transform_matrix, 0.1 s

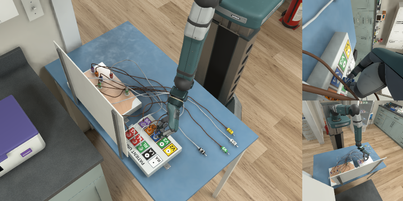R 677 132 65, 64 -38 -67, 53 84 3, 0, tips 14 37 123, 16 57 125, 7 45 63. Base. Camera 1148 493 1199, -42 -36 -83, -65 76 1
matrix: -0.553 0.534 0.639 0.677 0.380 0.845 -0.377 0.132 -0.741 0.034 -0.670 0.065; gripper: 0.000; thumb: 0.014 0.037 0.123; index: 0.016 0.057 0.125; middle: 0.007 0.045 0.063
base: 0.000 0.000 0.000

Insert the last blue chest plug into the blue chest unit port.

matrix: -0.521 0.555 0.649 0.677 0.430 0.827 -0.363 0.131 -0.738 0.090 -0.669 0.057; thumb: 0.020 0.072 0.104; index: 0.024 0.021 0.103
